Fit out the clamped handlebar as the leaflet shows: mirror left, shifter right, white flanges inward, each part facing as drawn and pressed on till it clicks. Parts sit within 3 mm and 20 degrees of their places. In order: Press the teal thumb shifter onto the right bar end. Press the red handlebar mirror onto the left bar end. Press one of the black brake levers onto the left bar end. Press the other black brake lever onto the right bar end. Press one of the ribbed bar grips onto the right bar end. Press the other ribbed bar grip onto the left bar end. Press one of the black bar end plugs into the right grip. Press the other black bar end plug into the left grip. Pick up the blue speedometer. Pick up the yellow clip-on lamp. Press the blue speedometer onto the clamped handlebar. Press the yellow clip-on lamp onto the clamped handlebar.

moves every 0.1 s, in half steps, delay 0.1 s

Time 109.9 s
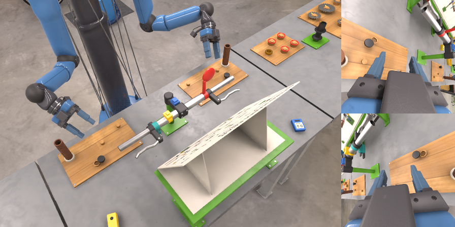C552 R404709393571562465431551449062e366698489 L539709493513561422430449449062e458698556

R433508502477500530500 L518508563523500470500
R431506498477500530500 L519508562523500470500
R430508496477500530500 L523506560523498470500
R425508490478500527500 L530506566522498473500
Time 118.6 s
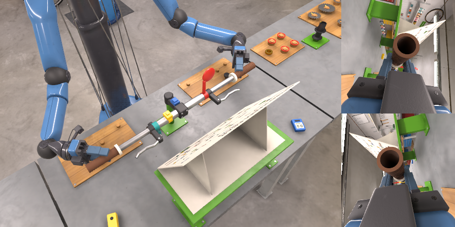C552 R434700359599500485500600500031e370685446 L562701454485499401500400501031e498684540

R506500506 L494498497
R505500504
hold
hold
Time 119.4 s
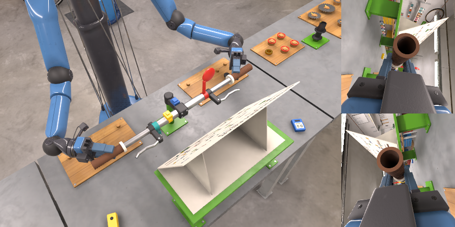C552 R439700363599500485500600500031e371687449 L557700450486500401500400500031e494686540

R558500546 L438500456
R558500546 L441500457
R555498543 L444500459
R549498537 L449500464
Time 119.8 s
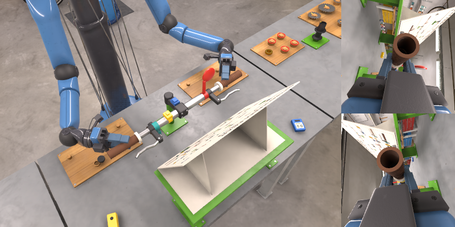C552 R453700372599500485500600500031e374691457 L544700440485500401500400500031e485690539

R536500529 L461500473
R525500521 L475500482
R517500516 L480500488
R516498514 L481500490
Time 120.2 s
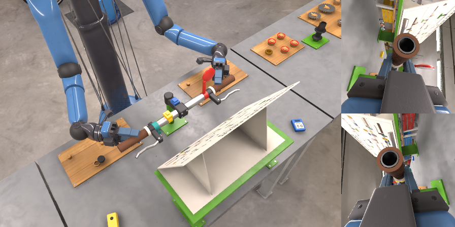C552 R459700377599500485500600500031e376692462 L537700435486500401500400500031e480692538

R517500516 L480500488
hold
hold
R506500508 L491500496
R499500503 L498500501
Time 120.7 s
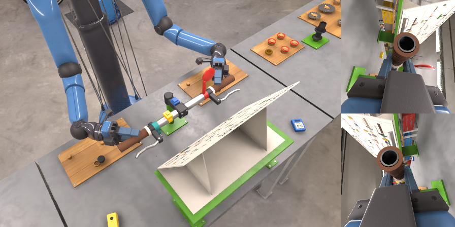C552 R460700378599500484500600500031e376693463 L537700435487500401500400500031e479692539

R496500500 L503500505
R494500497 L506500506
L506500508
R492500498
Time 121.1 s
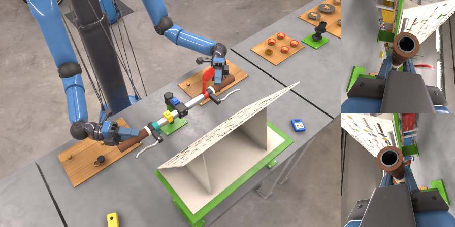C552 R460700378599500484500600500031e376692462 L537700435486500401500400500031e480692539

hold
hold
R492500498500498500515 L506500508500502500515
hold
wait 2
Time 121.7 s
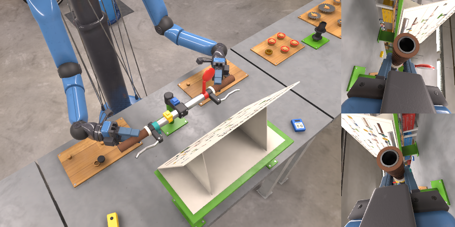C552 R460700378599500484500600500031e376692462 L537701435486500401500400500039e480692539

R496498497 L500498500500500500500
hold
R491500500 L499500507
R478500505 L503500523
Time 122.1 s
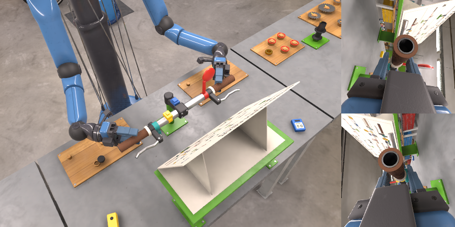C552 R459700377599500485500600500046e376692462 L538700436485500401500400500046e480692539

R459500508497500504507 L507500544502500499500
R439502509496500509500 L510502565506500494500
R438508510492500515500 L509506568512498489507
R454510506488500524500 L507510553521498484500
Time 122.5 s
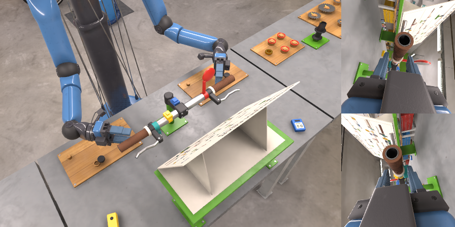C552 R450701378599503485496600499046e373694465 L539701445486502401498400498046e478693543

R470512502485500531500 L506514537527498479500
R476512501483500532500 L507514530529498478500
R477514503483500532500 L509514529529496478500
R474514502483500532500 L508514532529496478500
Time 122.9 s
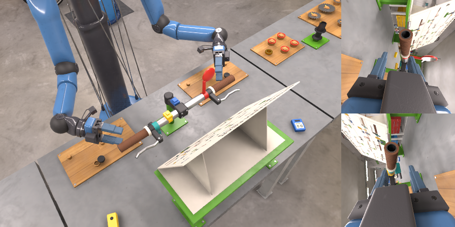C552 R442703380596522483476596488053e371695468 L541704455489522403484403479053e475695546

R474512502486498533500 L508512532529496478500
R473510501486498533500 L508512532529496478500
R473510501483500532500 L508512532529498478500
R473512501483500532500 L508512532529498478500
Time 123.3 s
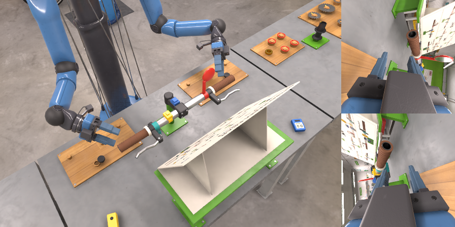C552 R436706380588543480453585477053e370695469 L543707462498544410469415458053e473696548

R473512501483500532500 L509510534529496478500
R471510502483500532500 L509510534529496478500
R472510503486500533500 L509510534529498478500
R473510501486500533500 L509510534527498479500
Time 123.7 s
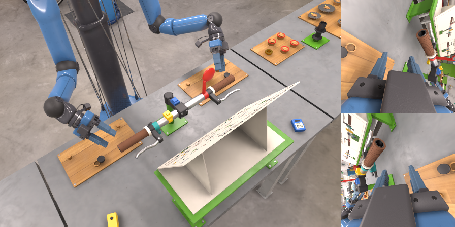C552 R430709380575560473434567466053e370696471 L545709469510562422457432441053e471696549

R470510500483500532500 L510510536527496479500
R470508500483500532500 L510510536529496478500
R471508502485500531500 L510508536529496478500
R471508502485500531500 L510508536529496478500
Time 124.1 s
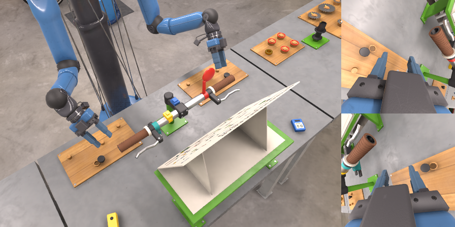C552 R423711380559573465420545460053e371696474 L547711477523575437448455427053e468697549

R470508500484500533500 L510508536529496478500
R470508500484500533500 L510508536529496478500
R469510501485500531500 L512508539527496479500
R465514498485500531500 L514512543528498481500
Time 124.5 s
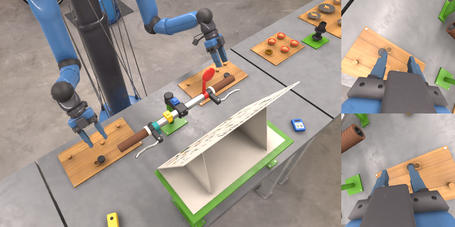C552 R417713381539580456412519456053e371697477 L550713485538581456445481419053e465697550

R472520494487500523500 L514520535521498484500
R486528491494500510500 L515528515510498493500
R498524492 L511524503
R502512495 L506510499
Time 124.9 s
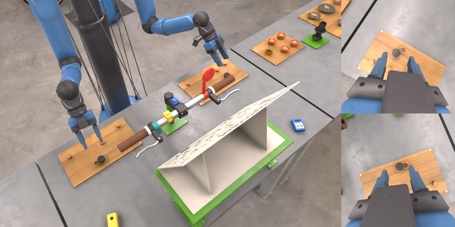C552 R411717380526582449411500455053e371697480 L553718492548582468445500416053e462698551

hold
hold
hold
hold
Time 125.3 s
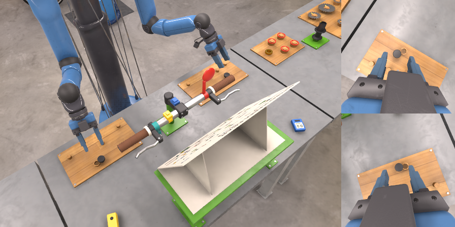C552 R411719379526582449411500455053e371697480 L554719492548582469445500416053e462698551

R502512495 L504512495
R507526487 L511528492
R512544480499500503500 L519546488
R515556476 L524556485502500499500
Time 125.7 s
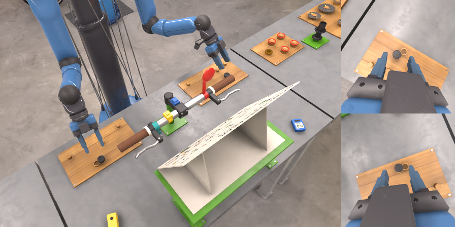C552 R412722378526582449411500455053e371697479 L555722491548582468445500416053e463698551

R512550480 L520548487
R509536486 L513534491
R504522491 L509522495
R502514495 L505514497
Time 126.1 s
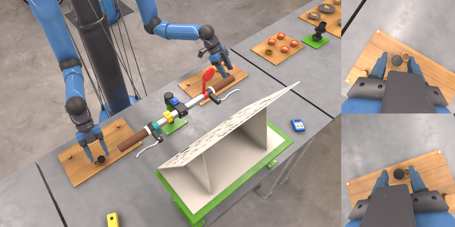C552 R415733373525582449411499455053e372697477 L559733488548582469445500416053e465697549

R501506497 L502508499
hold
L500500500
hold
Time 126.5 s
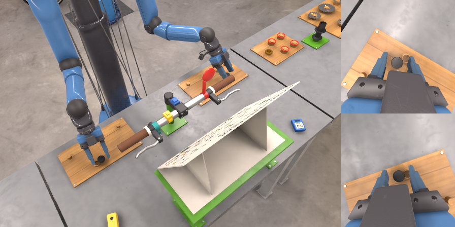C552 R415734372525582449411499455053e372697477 L560735487548582469445500416053e465697549

R500500500500500500460 L500500500500500500460
R500500500500500500460 L500500500500500500460
R500500500500500500460 L500498500500500500460
R500500500500500500460
R500500500500500500470 L498500501500500500460
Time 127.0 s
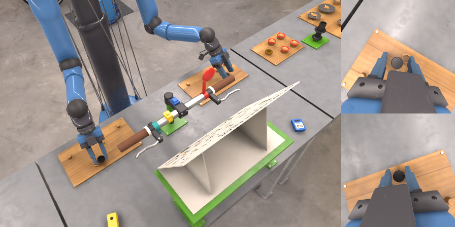C552 R415735372525582449411499455030e372697477 L560735487548582469445500416047e465697549

L498500501500500500467
R498496501 L500498500
R498484501 L500484500
R502468499502500499500 L501468497498500501500
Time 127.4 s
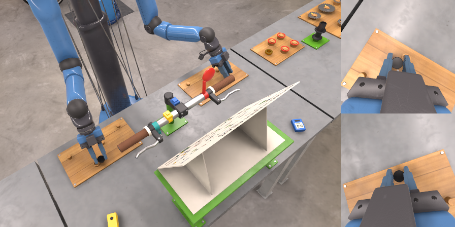C552 R415734372525582449411499455029e372697477 L560735487548582469445500416029e465697549

R508456494507500492500 L505456488493498508500
R512456489514500484500 L508454477489498517500
R515466485519502476500 L507464471485498526500
R515478485522502473500 L506478472480498531500
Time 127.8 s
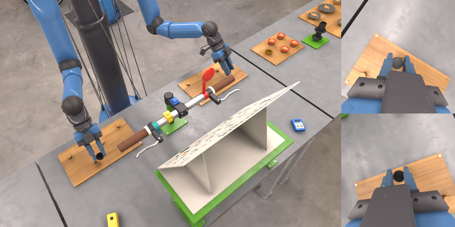C552 R416726371531583453411507455029e373696472 L560726485543583466446493416029e470696547

R516482487523500472500 L505484475480498531500
R515482490525502471500 L503484476481496533500
R513482491525502471500 L501482477479496534500
R513482491523502472500 L503482476478498532500
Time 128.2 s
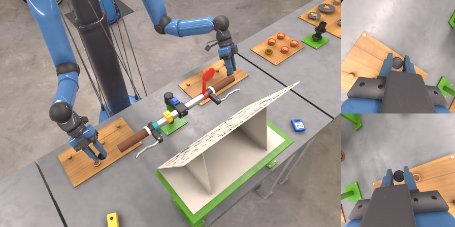C552 R420722368548581467415534460029e373693463 L561722479523586454453469417029e480693543

R515480490523502472500 L503482476480498531500
R514480488524502469500 L505480475480496531500
R514480488524502469500 L505480475478496532500
R514480488524502472500 L503480476478498532500
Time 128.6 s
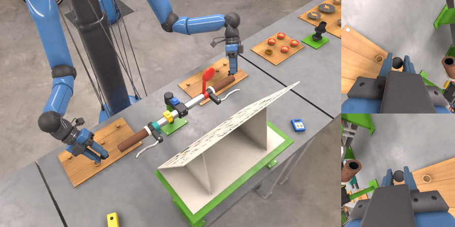C552 R423718366565573481425559470029e372690455 L562718473504581441466446423029e489689540

R514478488523502472500 L504480478480498531500
R512478489524500472500 L506480477480496531500
R512478489523502472500 L506478477479496534500
R513478486523502472500 L506478477479498534500
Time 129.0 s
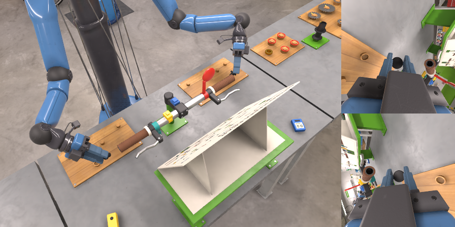C552 R426713363580560492440578483029e371686447 L563714468487570430483428432029e498684539

R513478486523502472500 L506478477480498531500
R511478487525502471500 L506478477480496531500
R511476487524502469500 L506478477480496531500
R510476485523502470500 L507476478480496531500
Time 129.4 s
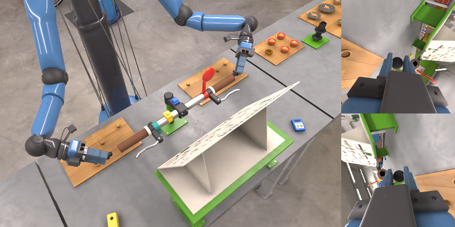C552 R429708360591541500459591500029e370681440 L564709462473553420504417444029e505679538

R510476485522502473500 L507474476480496531500
R512474485521502475500 L508474473481496528500
R518478491516502483500 L501478472487498518500
R521484498509500491500 L493486474494500510500
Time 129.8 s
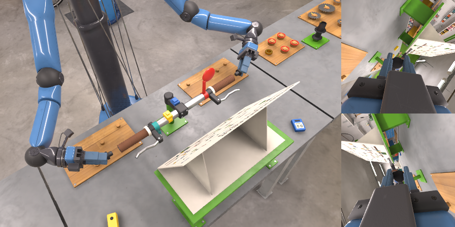C552 R432703357598520504480596517029e369675432 L566704457465533412526413457029e512672536

R514492501503500496500 L493492486
hold
L498500501
hold
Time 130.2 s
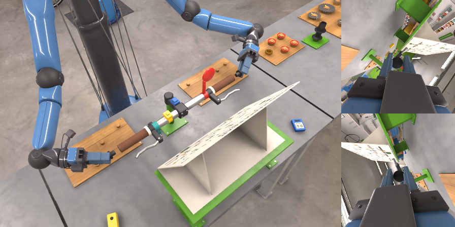C552 R435701356599515504484597521029e371674431 L565702453464529411530414459029e513671534

R501498502 L499500498
R508500507 L492500493
R513500511501500497500 L482500487
R515500512 L481500485498502501500
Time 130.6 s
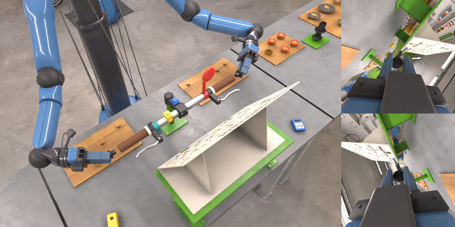C552 R435701357599516504484597520029e371675432 L564702452464529412530414459029e512672534

R514500513 L482498487
R513500511 L485500490500500500500
R512500510 L486500491
R507498505
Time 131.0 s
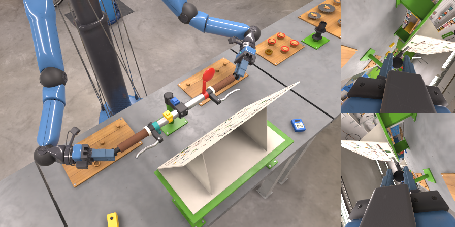C552 R439701359599514504485597521029e372677435 L560702449463529412530413460029e509674533

hold
hold
R505498504 L495500496
R509498509 L489500492
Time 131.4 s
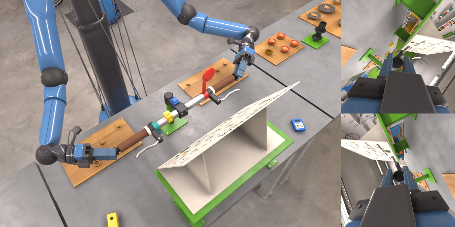C552 R440701360599515504485597521029e373677435 L559702449463529412530413460029e508675533

R513498511 L486500491
R515498510 L486500491
R515498510 L485500490
R517498516 L482500487
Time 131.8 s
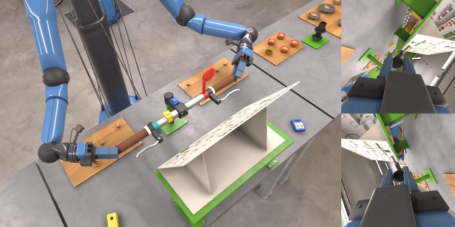C552 R441701361599515504485597521029e373679437 L558702447464529411529413460029e507676533

R517498516 L482500487
hold
hold
R509498509 L490500494
R501498502 L497500499
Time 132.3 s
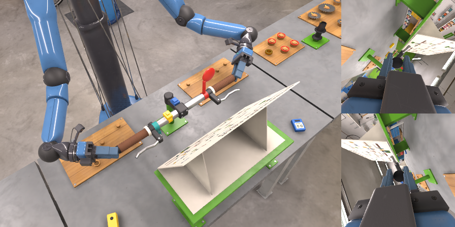C552 R441701361599515503485597521029e373680438 L558702448465529411529413459029e506677533

R497498499 L504500503
R494498497 L506500506
hold
hold
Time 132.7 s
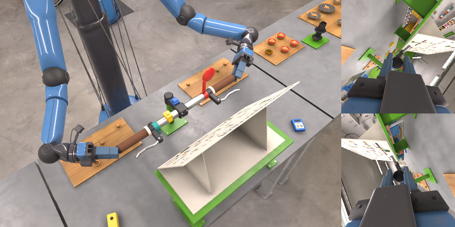C552 R441701361599515505485597521029e373678437 L558702447463529412529413459029e507675532

R494498497500500500516 L507500505500500500516
hold
hold
hold
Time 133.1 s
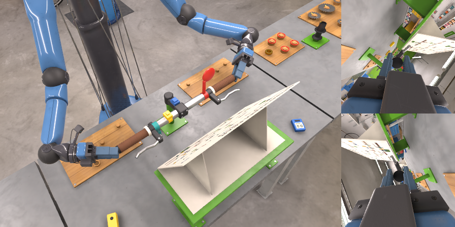C552 R441701361599515505485597521029e373678436 L558702448462529412530414459036e508675532

R494498497
hold
hold
hold
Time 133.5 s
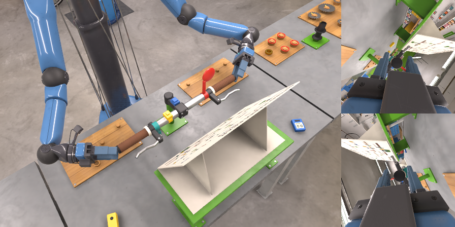C552 R441701361599515505485597521045e373678436 L559702448463529412530413459045e508675532

R494498501 L500498504
R478496501 L503498510
R453496498497502504511 L508494519
R428500493495502507500 L511490528
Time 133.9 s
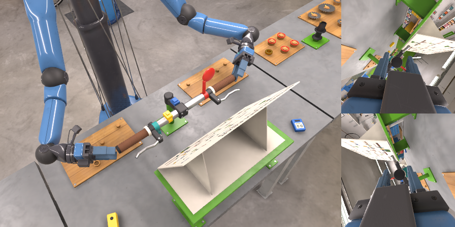C552 R438701361599515505485597521045e372678436 L559702449463529412530413459045e508675533

R425508490487504514500 L513494534499500494500
R440518489478506523500 L519508531500502482500
R456522489473508530500 L518520517500506466521
R462522488472510533500 L515526503500508453500
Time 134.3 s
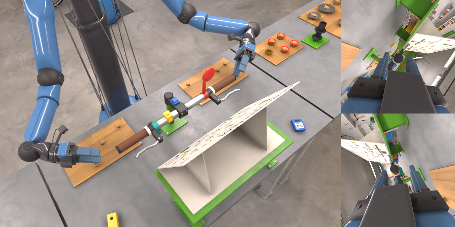C552 R424703359597526499474596512056e366680439 L562701455464531412524412460045e509675536

R459524488473508535500 L508528494501510445500
R459522486472508533500 L506526490502512444500
R457522487472508533500 L506522490502514444500
R458522488471508536500 L506524490502516444500
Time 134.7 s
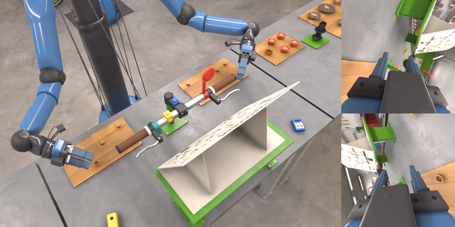C552 R415708356586548485451587495056e365684444 L565707455472543414485410459056e507677535

R459520486470508534500 L507526492504518444500
R459520488472506533500 L508524494505518445500
R458520488473506535500 L508522494505518445500
R457518487474508536500 L507522492505520445500
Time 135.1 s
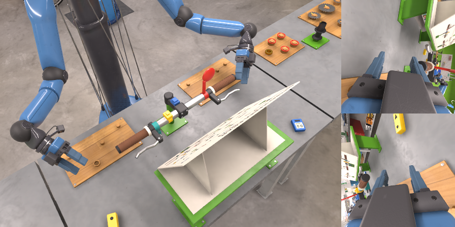C552 R405713353570564469430568481056e365688451 L566713453482555419444426462066e504678534

R457518487474508536500 L507524492508522446500
R457516487473506535500 L507522492509522448500
R457518487474506536500 L507522492510522450500
R457516487474506536500 L508522494510524450500
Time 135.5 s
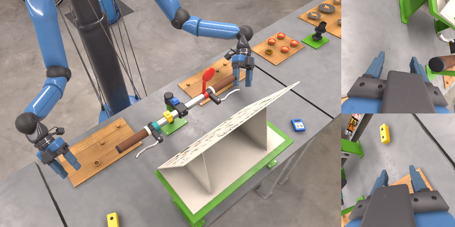C552 R395717350549572452413542474056e366691457 L568718451494564423414458472066e501680533

R455514488474506536500 L508520494510522454500
R453516489477506537500 L508518494509518461500
R456516489482504530500 L505518493507514471500
R461514491489502517500 L503516494505508484500
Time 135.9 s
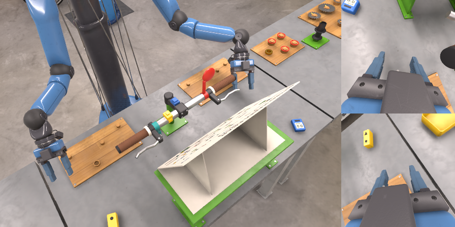C552 R385720348526573436404510473056e367693463 L570723449505569428401492486066e498682531

R471510493493502508500 L502510495
R487506498497502504500
L498500501500500500500
hold
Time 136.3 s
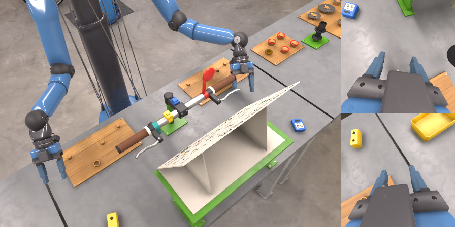C552 R379723346519571432404500473056e367694465 L570725448507571430401500490066e497682531

R500498500
hold
hold
hold
R499498498
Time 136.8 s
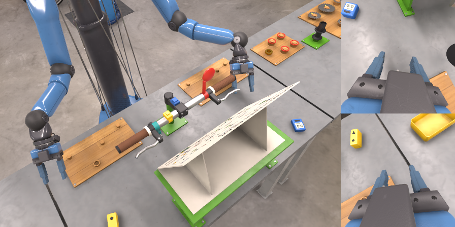C552 R379723346519571432404500474056e367694465 L570725448507571430401500490066e497682531

hold
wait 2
B501500500
B504502500
B509504500
